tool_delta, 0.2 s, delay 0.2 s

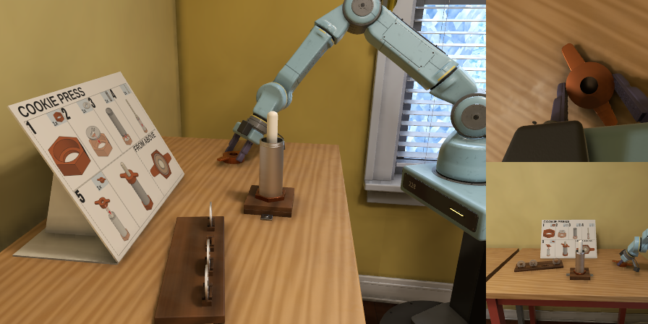R -9 376 1129, -50 83 -26, -47 -1 88, 61. Base. Camera 1256, 0 33 95, 100 0 0

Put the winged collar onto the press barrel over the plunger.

R536471455503498494491 B500500500
